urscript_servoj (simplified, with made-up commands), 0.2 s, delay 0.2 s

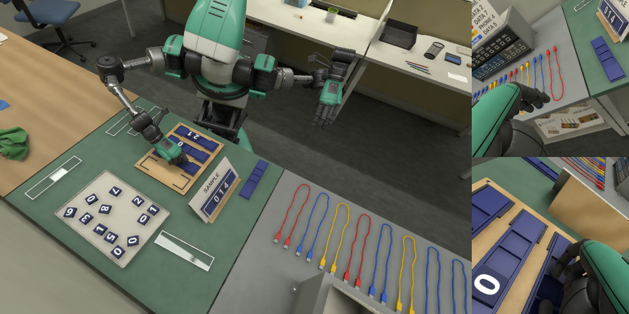R joints 117 45 -96 99 114 -56 -26, 551 -48 15, -8 2 -100, 25 97 0, 19, tips 17 23 107, 17 69 108, 6 45 63, -10 43 57, -22 42 51. L joints 131 123 -57 124 109 -100 6, 301 459 215, 0 0 -100, -100 0 0, 96, tips 15 12 123, 21 -106 124, 4 -106 125, -13 -107 122, -28 -104 102. Torso joints 84. Base. Camera 1047 261 821, -59 -8 -81, -25 96 9
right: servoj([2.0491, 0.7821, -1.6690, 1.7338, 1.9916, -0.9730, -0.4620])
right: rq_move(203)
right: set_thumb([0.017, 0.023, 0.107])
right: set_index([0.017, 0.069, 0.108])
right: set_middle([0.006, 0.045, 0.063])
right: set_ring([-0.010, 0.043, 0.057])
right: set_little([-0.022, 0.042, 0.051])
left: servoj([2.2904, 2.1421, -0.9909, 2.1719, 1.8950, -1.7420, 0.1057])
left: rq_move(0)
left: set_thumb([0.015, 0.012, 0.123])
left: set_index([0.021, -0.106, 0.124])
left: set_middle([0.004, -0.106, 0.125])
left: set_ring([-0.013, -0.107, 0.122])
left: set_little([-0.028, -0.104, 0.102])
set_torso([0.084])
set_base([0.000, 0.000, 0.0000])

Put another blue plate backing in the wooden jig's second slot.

right: servoj([2.0488, 0.7824, -1.6693, 1.7347, 1.9898, -0.9722, -0.4613])
right: rq_move(204)
right: set_thumb([0.017, 0.022, 0.107])
right: set_ring([-0.010, 0.043, 0.056])
set_base([0.000, 0.000, 0.0001])
